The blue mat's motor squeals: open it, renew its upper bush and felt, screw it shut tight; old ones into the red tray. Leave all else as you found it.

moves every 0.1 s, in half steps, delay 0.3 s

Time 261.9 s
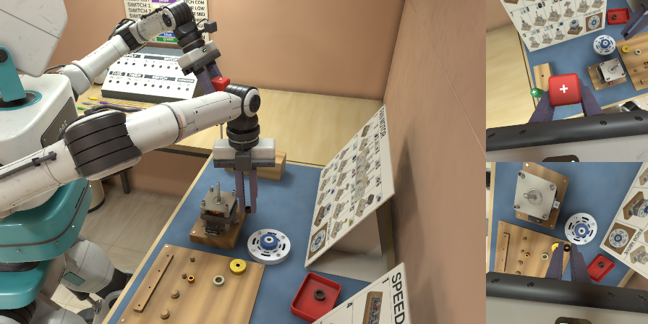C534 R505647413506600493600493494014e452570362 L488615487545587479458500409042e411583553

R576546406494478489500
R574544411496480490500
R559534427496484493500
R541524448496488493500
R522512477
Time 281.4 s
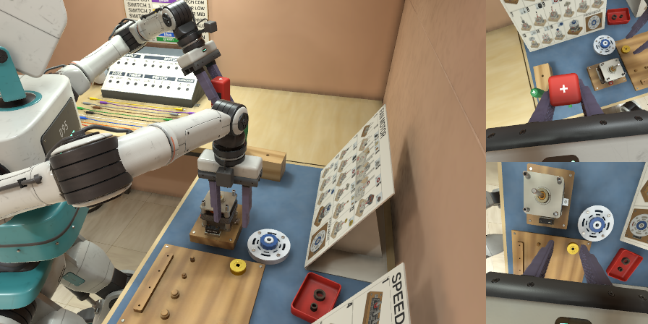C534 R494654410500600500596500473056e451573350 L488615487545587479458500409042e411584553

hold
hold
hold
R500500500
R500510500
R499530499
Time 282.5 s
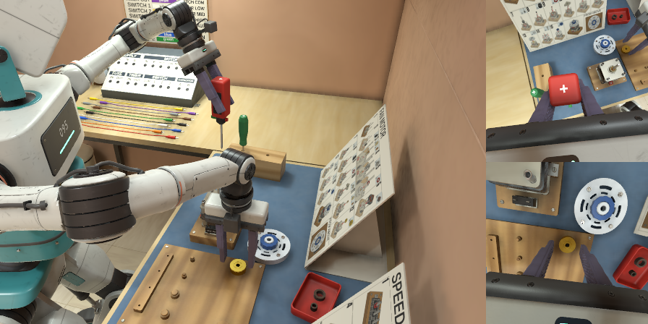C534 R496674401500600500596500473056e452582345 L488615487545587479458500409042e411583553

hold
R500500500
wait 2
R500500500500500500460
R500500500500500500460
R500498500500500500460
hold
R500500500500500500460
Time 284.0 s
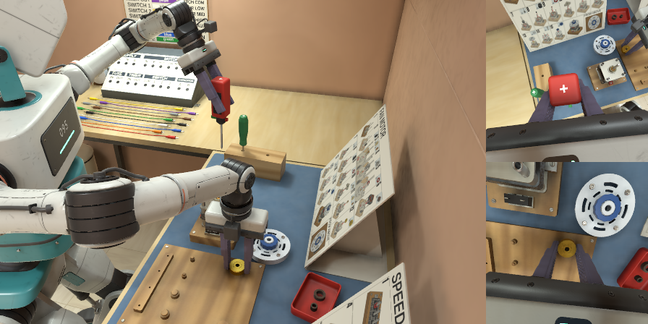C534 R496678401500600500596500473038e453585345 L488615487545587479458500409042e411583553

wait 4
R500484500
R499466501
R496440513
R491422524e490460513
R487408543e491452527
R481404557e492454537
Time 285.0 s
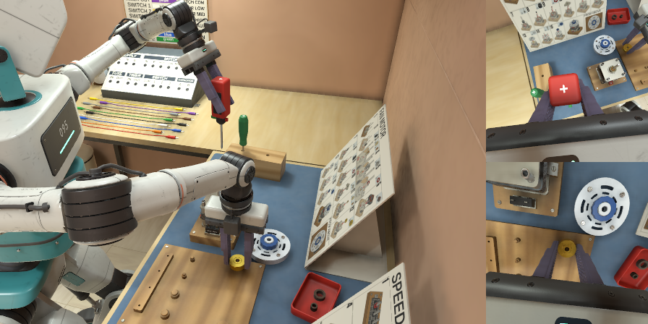C534 R496673402500600500596500473038e453583345 L488615487545587479458500409042e411583553

R478412570e495460548
R475424581e497466558
R471438594e499474571
R468450600e496478576
R471466588e495484569
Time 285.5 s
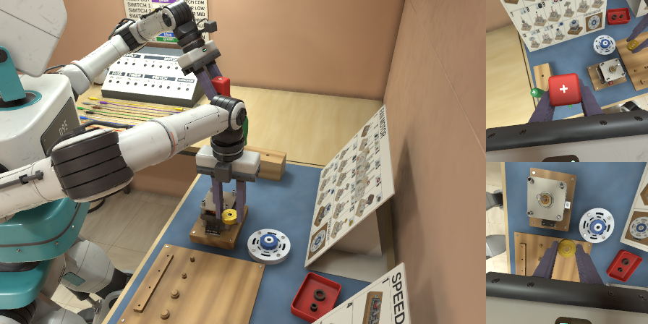C534 R491648417500600500596500473038e450571353 L488615487545587479458500409042e411583553

R477480567
R487502537
R496518513
R500516500
hold
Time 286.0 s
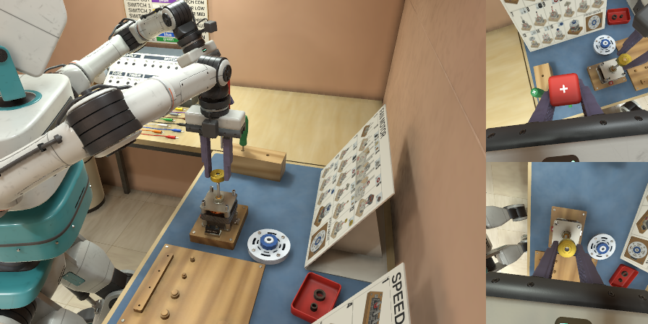C534 R484638440500600499596500473038e450566373 L488615487545587479458500409042e411583553

R500500500
hold
hold
R501506499
R503516500
R503534500
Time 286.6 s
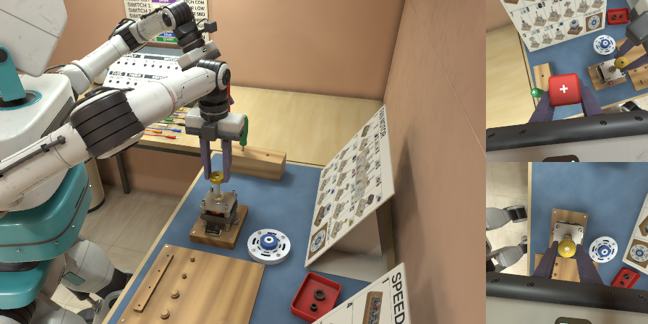C534 R484640440500600500596500473038e450567373 L488615487545587479458500409042e411583553

R500548500
R500554500
R500556500
R500544500
R500526500
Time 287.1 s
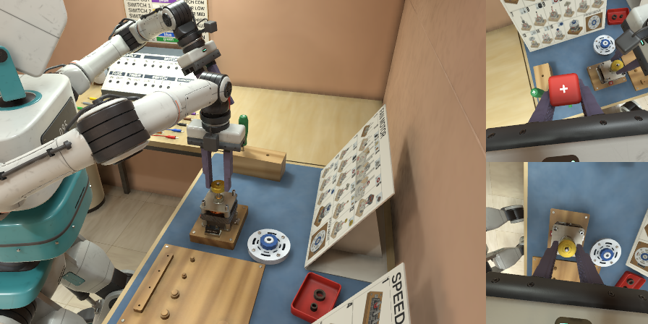C534 R484649440500600499596500473038e452570374 L488615487545587479458500409042e411583553

R499510499
hold
hold
hold
R500502500500500500522
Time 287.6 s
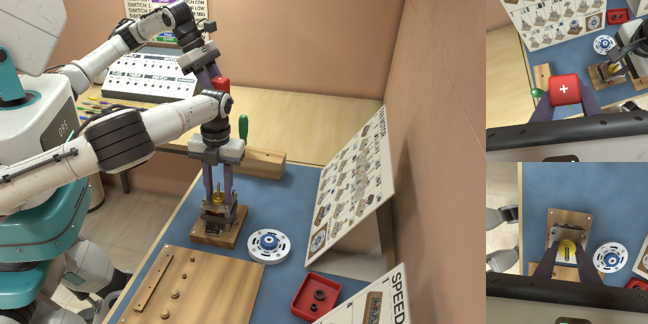C534 R484657440500600500596500473038e453574374 L488615487545587479458500409042e411583553

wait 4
R500500500
hold
hold
R500484500
R500464500
R500442500
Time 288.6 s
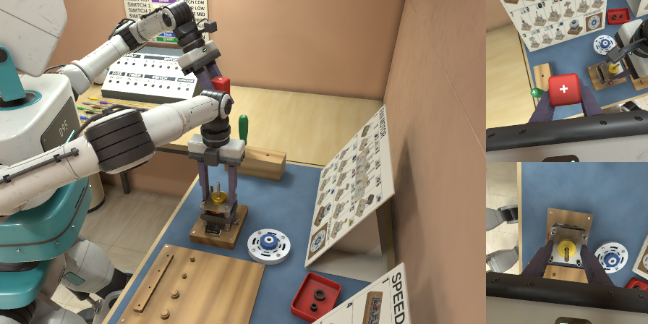C534 R484657440500600499596500473060e454574374 L488615487545587479458500409042e411583553

R501430499
R505436489e486472495
R512450476e488478486
R531470447e496492466
R549494425e503506453
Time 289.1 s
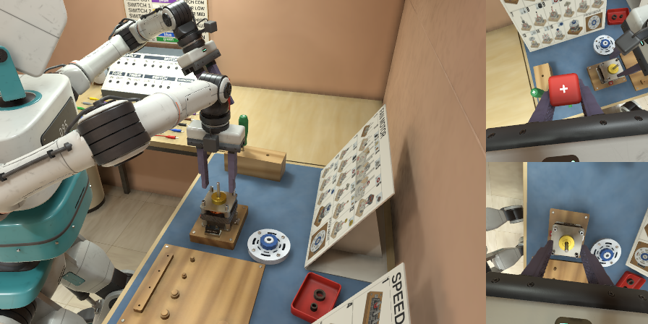C534 R484646440500600500596500473060e452570373 L488615487545587479458500409042e411583553

R568530432e512528470
R580562454e523548499
R586580468
R583580474
R567566479
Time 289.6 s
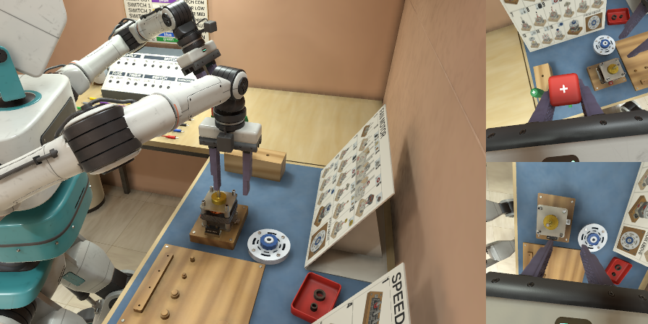C534 R495641426500600500596500473060e451570365 L488615487545587479457500409042e411584553

R549548486
R525524494
hold
hold
hold
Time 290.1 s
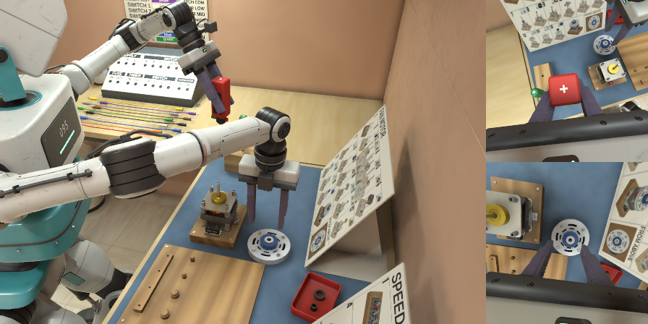C534 R515660419499600500596501473060e457586372 L488615487545587479458500409042e411583553

hold
R500522500
R500544500
R499558501
R499556501
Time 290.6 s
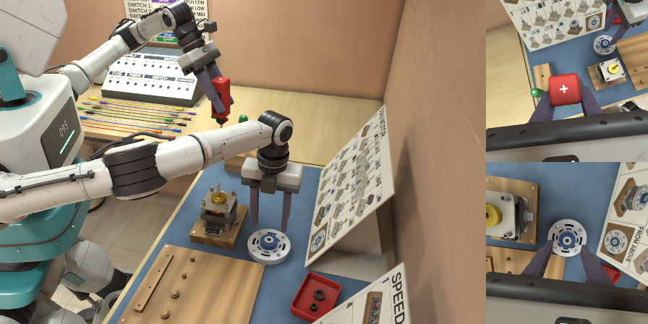C534 R516661419500600499596500473060e457586372 L488615487545587479458500409042e411583553

R499542501
R500524500
hold
R500502500
hold
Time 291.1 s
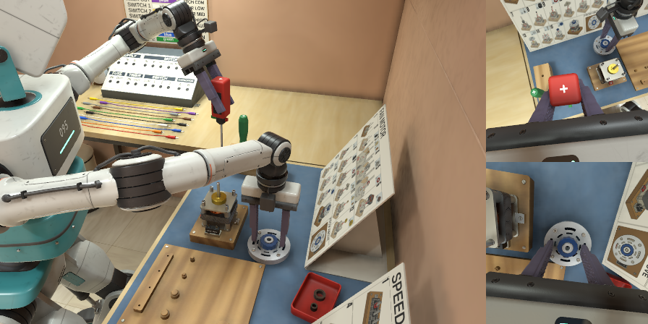C534 R515674419500600499596500473060e459593372 L488615487545587479458500409042e411583553

hold
R500500500500500500460
R500500500500500500460
R500500500500500500460
hold
R499500499500500500460
R499500499500500500490
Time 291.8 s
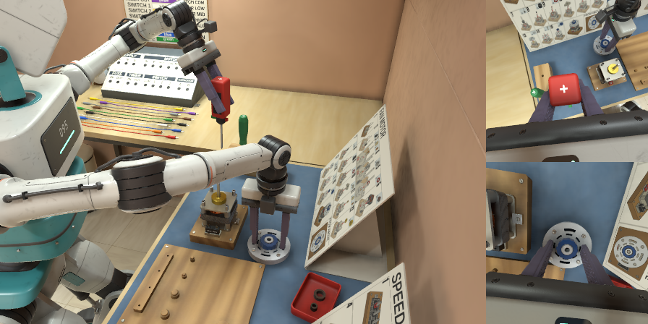C534 R516676419500600500596500473058e459593372 L488615487545587479458500409042e411583553

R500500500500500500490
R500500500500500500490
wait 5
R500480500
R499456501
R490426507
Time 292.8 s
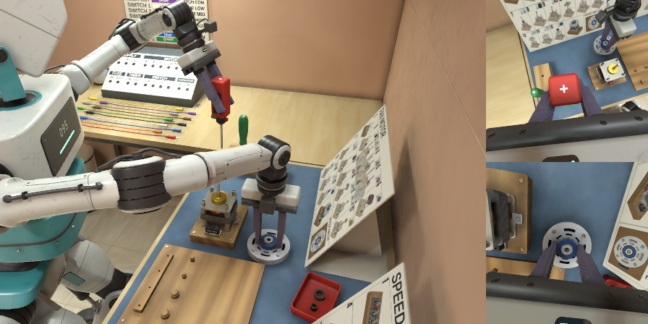C534 R516676419500600500596500473043e459593372 L488615487545587479458500409042e411583553

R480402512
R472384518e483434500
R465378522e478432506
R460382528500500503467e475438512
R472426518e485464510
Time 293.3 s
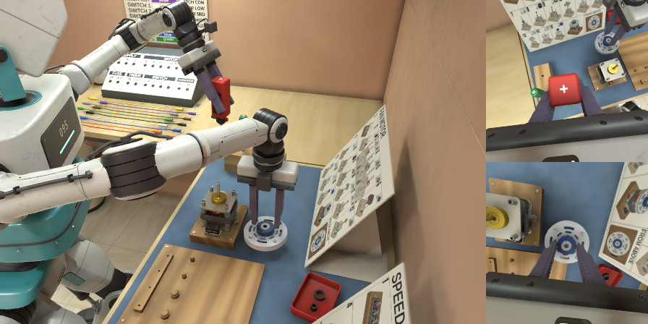C534 R513657421500600500596499473038e457585371 L488615487545587479458500409042e411583553

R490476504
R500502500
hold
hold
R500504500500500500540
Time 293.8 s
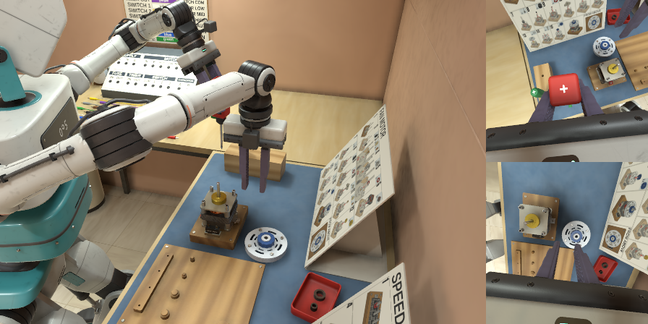C534 R506637425499600500596500473020e453572373 L488615487545587479458500409042e411584553

R507522496500506500540
R515546490500512500540
R525576482500520500540
R531596479500526497540
R527584484500522497539
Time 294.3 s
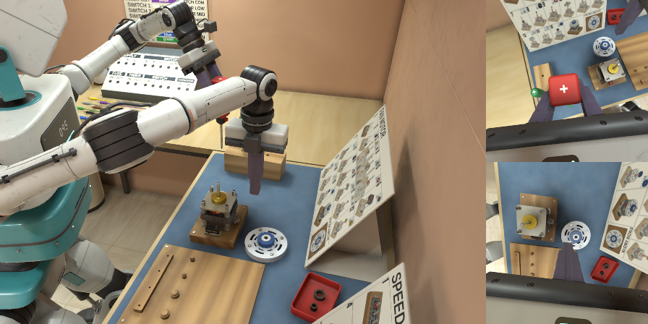C534 R507641425499600500595501470000e453574373 L488615487545587479458500409042e411584553

R518558490501514499500
R510528496501508499500
R503508497
hold
hold
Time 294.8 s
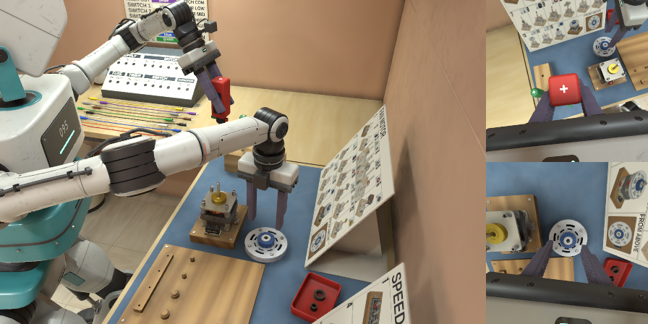C534 R514661421500600500588500453060e457584372 L488615487545587479458500409042e411584553

hold
hold
R500520500
R500544500
R501558499
R500556500
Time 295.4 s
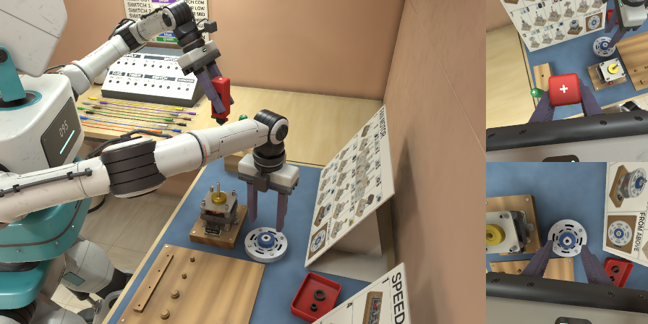C534 R514661421500600500588500453060e457585372 L488615487545587479458500409042e411584553

R500540500
R500524500
R500510500
hold
hold
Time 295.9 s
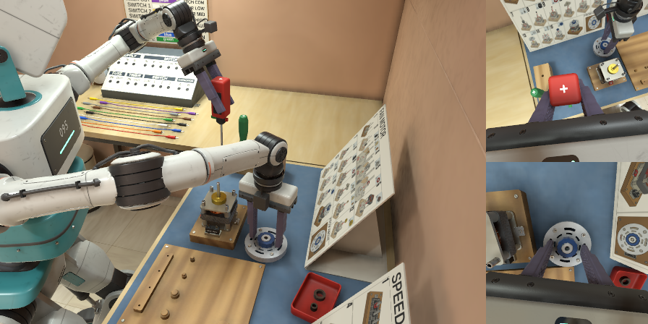C534 R514675420500600500588500453060e458591372 L488615487545587479458500409042e411584553

hold
R500500500
R500500500500500500460
R500500500500500500460
R500500500500500500460
R500500500500500500460
R500500500500500500490
R500500500500500500490
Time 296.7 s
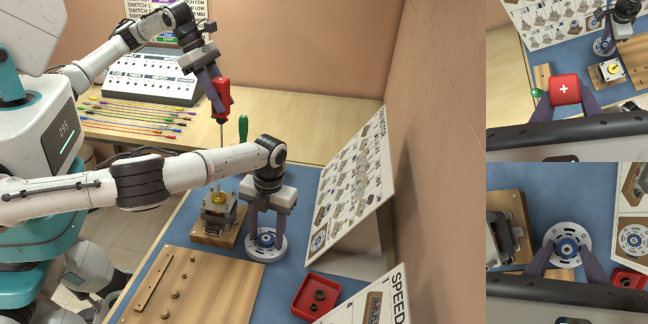C534 R514675420500600500588500453048e459592372 L488615487545587479458500409042e411584553

R500500500500500500490
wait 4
R500482500
R499458501
R494426503
R490400504500498500500e487444502
R487380507
R482374510499496501500
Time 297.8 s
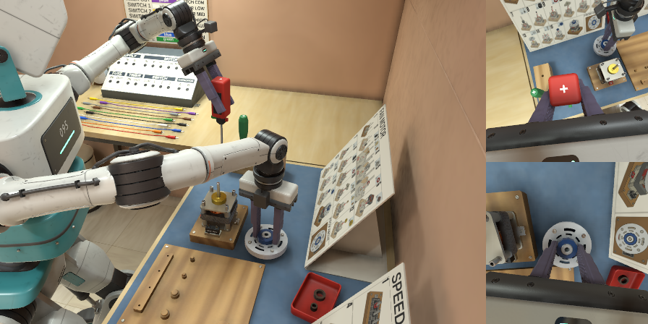C534 R514671421500600500588500453043e458590372 L489615487545587479458500409042e411584553

R473382516499494501500
R462400525499492501500
R434438543500486500500
R409478560500480500500
R398498566500478500500
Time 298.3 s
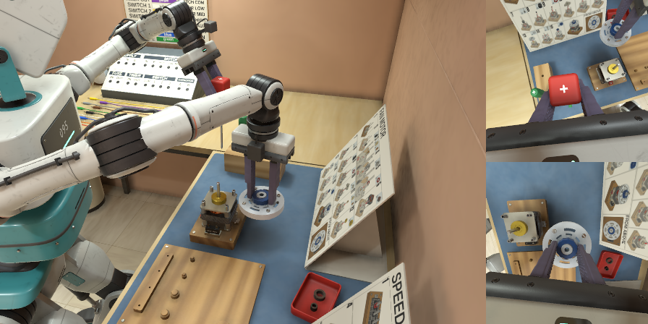C534 R510640423500600500590500456043e453574373 L488615487545587479458500409042e411584553

R404508563500480503500e486476509
R441518538500488503500
R479526513
R499520501
hold
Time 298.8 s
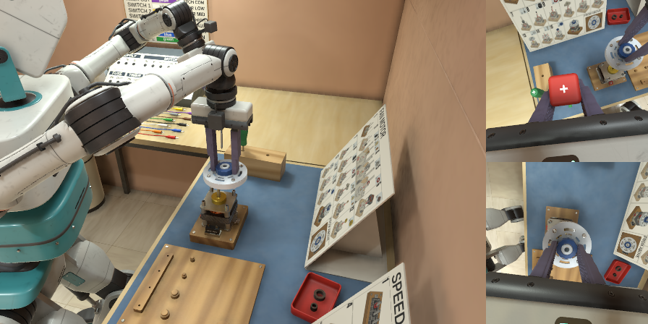C534 R486632439501600499596499472043e449564374 L488615487545587479457500409042e411584553

hold
hold
R500506500
R500514500
R501526499
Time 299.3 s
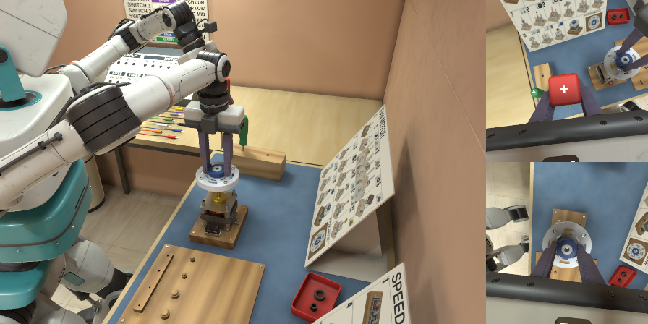C534 R484636440500600500596500473043e449565374 L488615487545587479458500409042e411584553

R501538499
R499548499
R500550500
R500542500
R500530500
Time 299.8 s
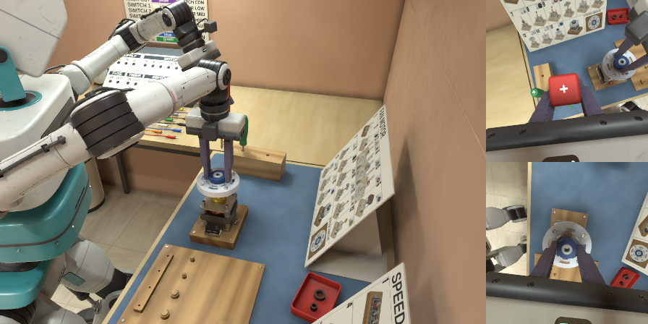C534 R484642440500600499596500473043e450568374 L488615487545587479458500409042e411584553

R500518500
R500510500
R500506500
hold
hold
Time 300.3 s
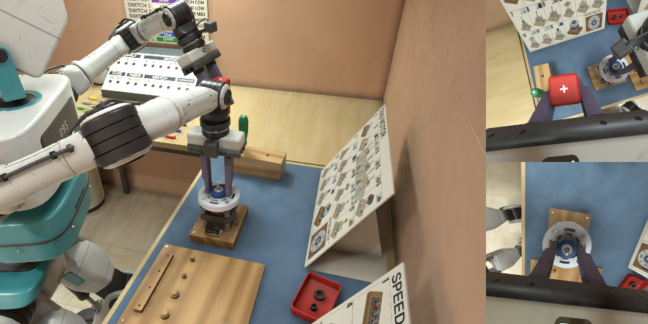C534 R484652440500600499596500473043e452572373 L488615487545587479458500409042e411584553

R500502500500500500517
hold
hold
hold
hold
hold
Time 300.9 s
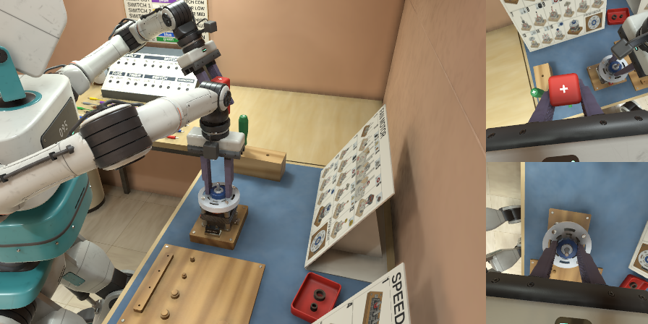C534 R484653440500600500596500473049e453572373 L488615487545587479458500409042e411584553

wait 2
R500482500500500500525
R500464500
R499446501503500500500
R497436509507500498500e484470490
R495444534528504491500
R493454565555508483500
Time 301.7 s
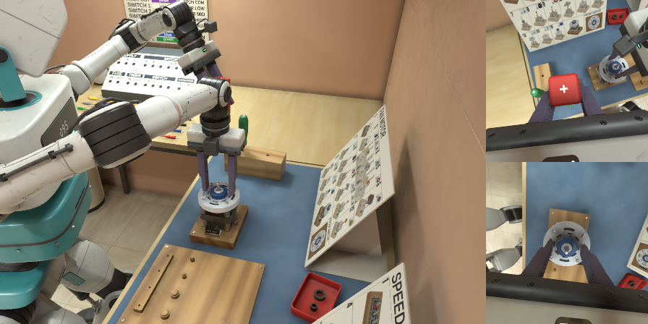C534 R484649440500600500596500473060e452571373 L488615487545587479458500409042e411584553

R491454585574512474500
R488452594583514471500
R486458575567508479500
R490470548545504485500
R494478536532504487500e487484488
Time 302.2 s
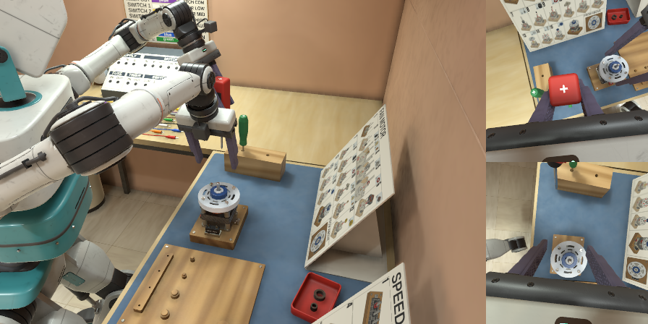C534 R483634453514592536595498467085e448565358 L488615487545587479457500410042e411584553

R494482533529504489500e486478497
R495480531529504489500e490484502
R494482530528502488500e510520493
R488482533531502488500e538580478
R494476536535506486500e552624478
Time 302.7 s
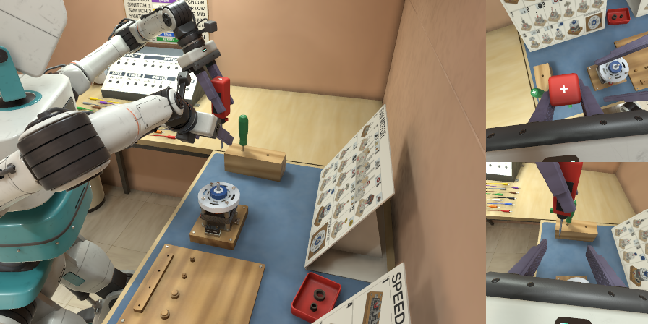C534 R481626468530564570592499461085e445563349 L488615487545587479458500409042e411584553

R499472533534506485500
R500480517520504491500
hold
R503498500501500499500
hold
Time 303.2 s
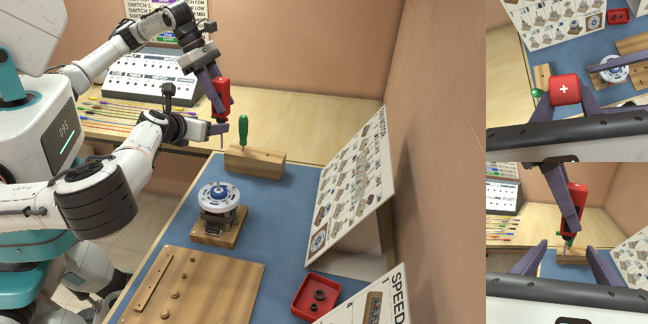C534 R478620477539537584591500458085e453583346 L489615487545587479458500409042e411584553

R504502504
R510508518
R519516535
R528522552
R534522554e515516556
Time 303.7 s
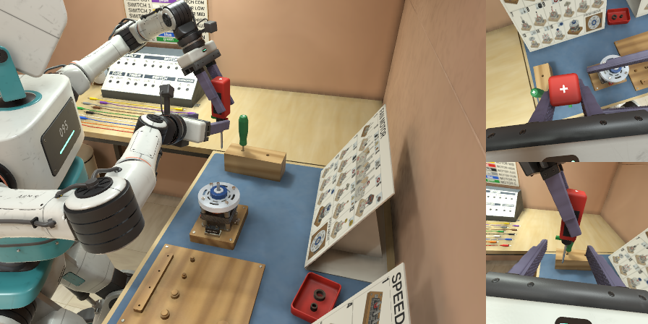C534 R479619478540534585590500457085e454586346 L488615487545587479458500409042e411584553

R530516535e508506535
R526508514e503504514
R521502498e500500500
R514502494e500500497
R511500494e500500497
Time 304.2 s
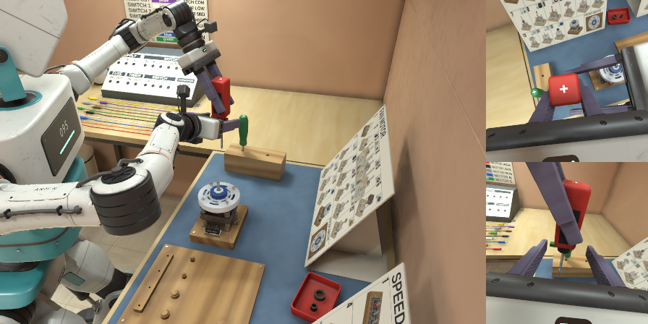C534 R487625489540535585591500458085e457590357 L488615487545587479458500409042e411584553

R506500497
hold
hold
R487494490500500500475
R474490478 L498498496
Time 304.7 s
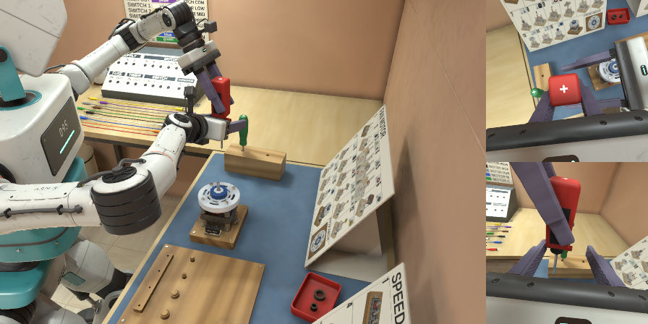C534 R490625489540534585590500457085e457590357 L488615487545587479458500409042e411583553

R466484446496500502500e482468449 L495498476500498500500
R463482415490498504500e464438424 L493496455
R469496402482496507500e447408428 L490496435500496500500
R477510403475496512500e431380451 L488496422500494500500
R478516413472496515500 L488496422
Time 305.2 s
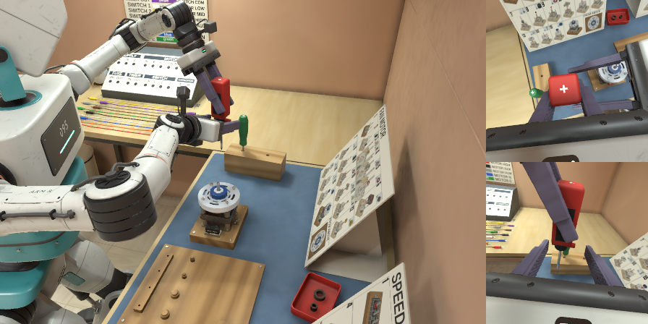C534 R485623483540535584590500457068e456587351 L488615485545587479458499409042e412583553

R486512431478496512500 L490496438500498500500
R495508448482498507500e442420508 L493498455500496500500
R498508456485500505500e471474489 L495498462
R495510459486498506500e495516468 L493498461500498500500
R493512458485498507500e502530460 L493496461
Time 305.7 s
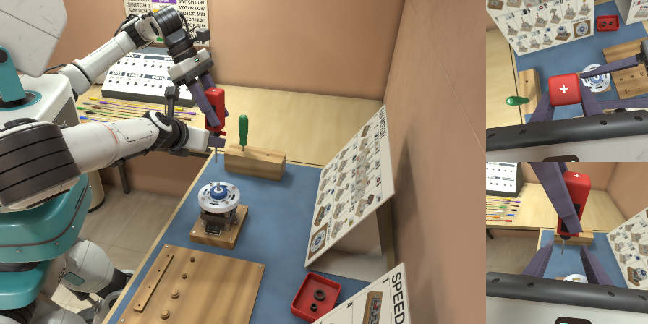C534 R479624458533555577592500461060e438559340 L485614466545587481462500408042e422577543

R492512454483498506500 L493496461500498500500
R486518423473496511500 L493498455
R480524387462494516500 L492498451499498501500
R477528368457492517500 L494498463500498500500
R477528365454492517500e472502468
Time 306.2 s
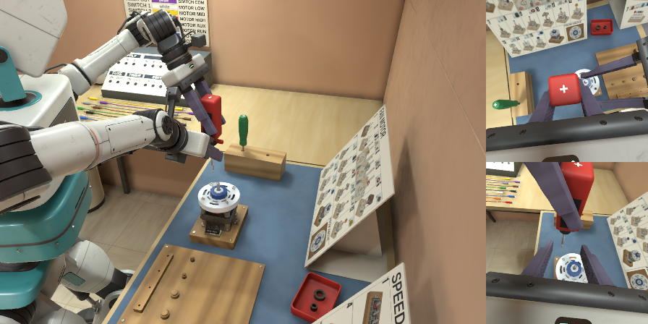C534 R478627446529567568592499462060e434560332 L484614455546587483464500407042e427573535

R477526365452494518500e473492479
R479524363454494517500e477492486 L500498503
R480524362452494515500
R480522365454494514500
R485518389459496511500e497512489
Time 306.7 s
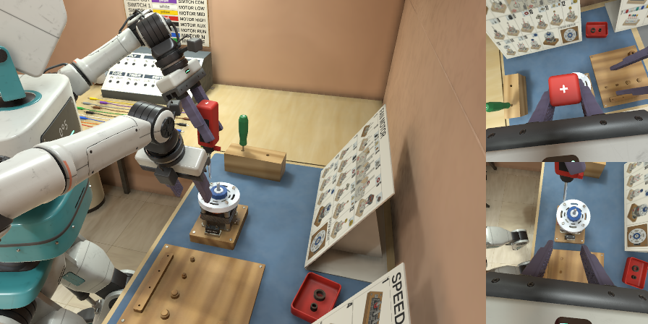C534 R471634411513592538595500468060e427564320 L483614448546587483465500406042e430571530

R491512417470498508500
R498506453482500505500
hold
R501500499
hold
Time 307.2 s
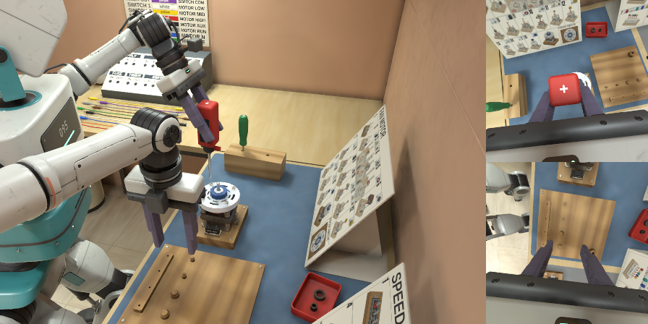C534 R466639379500600504596501473060e423566315 L483614448546587483465500406042e430571530

hold
L500502500
L499508501
L499516501
L500520500e500504503
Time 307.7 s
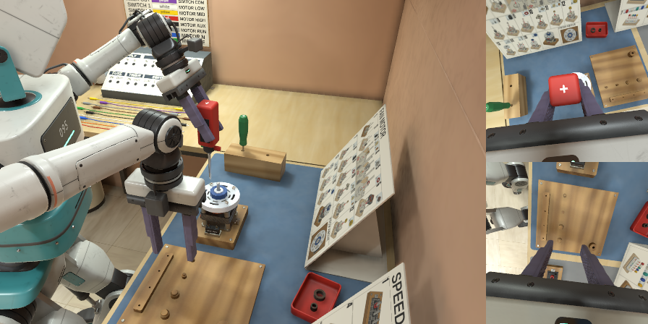C534 R467639377500600500596500473060e424566316 L483614448546587483465500406042e430571530

L500520500e500502503
L499520501500498500500e500504503
L499520501
hold
hold
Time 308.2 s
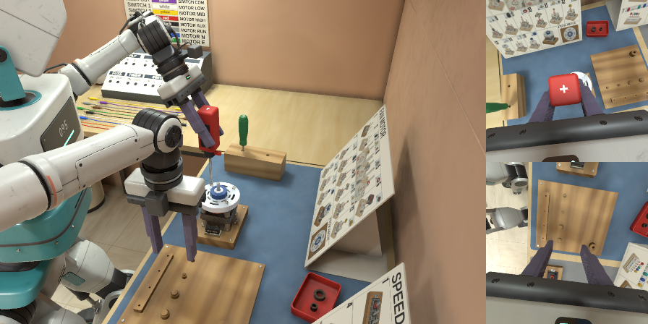C534 R466639377500600500596500473060e424565316 L483617448547587483465500406042e430572530

hold
hold
hold
L499520501
hold
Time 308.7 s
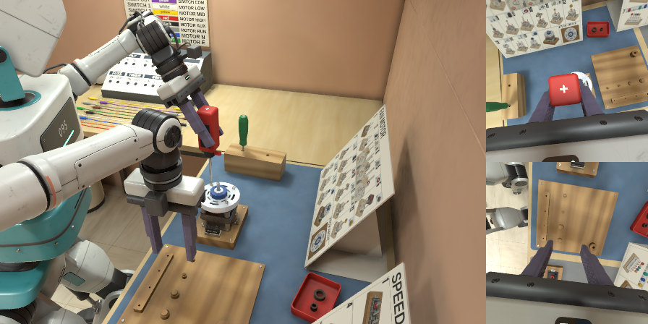C534 R466639377500600500596500473060e424566316 L483618448547586483466500406042e430572530

L500522500
hold
hold
hold
hold
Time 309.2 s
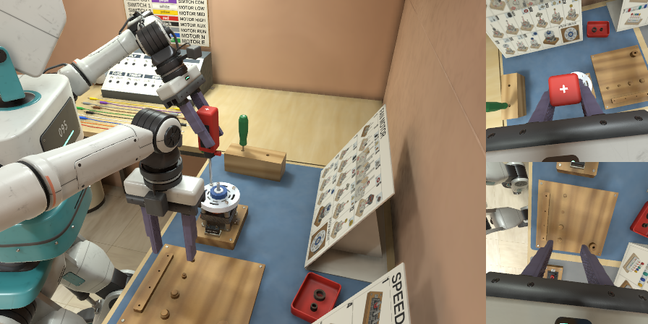C534 R466639377500600500596500473060e424566316 L483618448547586483466500406042e430572530

L499522501
hold
hold
hold
hold
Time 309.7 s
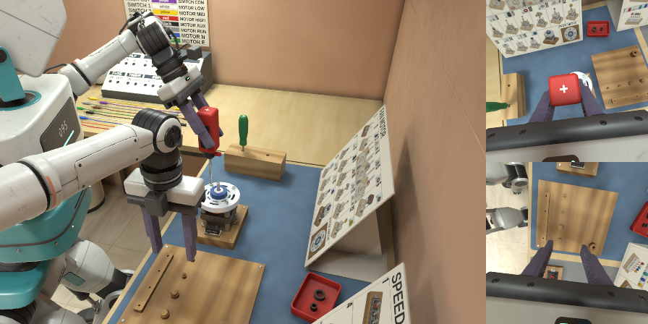C534 R466639377500600500596500473060e424566316 L483618448547586483466500406042e430572530

L500520500
hold
L499522501
hold
hold
